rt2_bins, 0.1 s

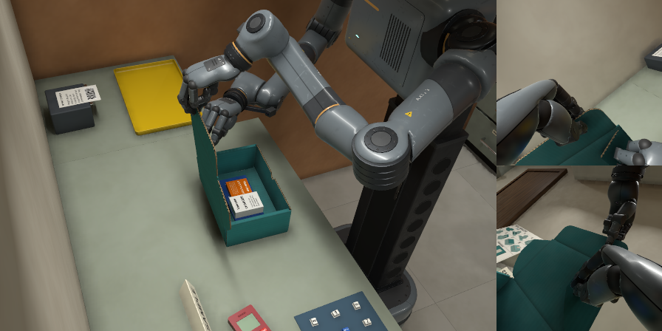R 507 -61 160, 65 50 -57, 45 35 82, 0, tips 16 46 122, 24 52 124, 6 48 122, -14 43 56. L 545 -56 289, 21 -2 -98, -97 9 -21, 0, tips 16 -40 122, 24 -52 125, 6 -53 123, -13 -42 57. Base. Camera 837 774 979, -33 -63 -70, -91 42 5

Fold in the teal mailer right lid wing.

0 122 123 128 128 128 140 255 128 128 128 128 128 128 128 128 128 128 128 128 128 128 128 128 128 128 254 128 128 128 128 128 128 128 128 128 128 128 128 128 128 128
